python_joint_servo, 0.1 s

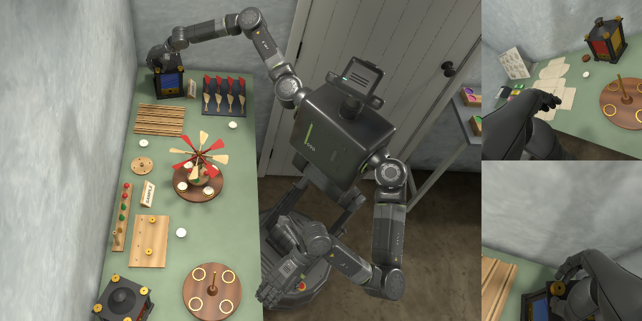R joints 61 114 -93 74 93 -31 28, 159 -826 179, -1 0 -100, 50 -87 0, 27, tips 15 26 123, 24 68 126, 6 68 124, -10 41 58, -22 40 52. L joints 56 40 -37 116 44 -102 46, 483 203 287, 0 0 -100, -100 0 0, 96, tips 15 12 123, 21 -106 124, 4 -106 125, -13 -107 122, -28 -104 102. Torso joints 362. Base. Camera 939 374 1521, -45 -37 -81, -74 67 10
right.servo_j([1.064, 1.981, -1.625, 1.285, 1.615, -0.535, 0.493])
right.gripper.move(0.027)
right.move_thumb(0.015, 0.026, 0.123)
right.move_index(0.024, 0.068, 0.126)
right.move_middle(0.006, 0.068, 0.124)
right.move_ring(-0.010, 0.041, 0.058)
right.move_little(-0.022, 0.040, 0.052)
left.servo_j([0.976, 0.693, -0.651, 2.018, 0.764, -1.787, 0.795])
left.gripper.move(0.096)
left.move_thumb(0.015, 0.012, 0.123)
left.move_index(0.021, -0.106, 0.124)
left.move_middle(0.004, -0.106, 0.125)
left.move_ring(-0.013, -0.107, 0.122)
left.move_little(-0.028, -0.104, 0.102)
torso.move(0.362)
base.move(0.000, 0.000, 0.000)

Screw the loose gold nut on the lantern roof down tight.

right.servo_j([1.303, 1.983, -1.730, 1.177, 1.927, -0.601, -0.146])
right.gripper.move(0.028)
right.move_thumb(0.015, 0.026, 0.125)
right.move_index(0.023, 0.069, 0.126)
right.move_middle(0.006, 0.068, 0.126)
right.move_ring(-0.010, 0.040, 0.062)
right.move_little(-0.021, 0.039, 0.057)
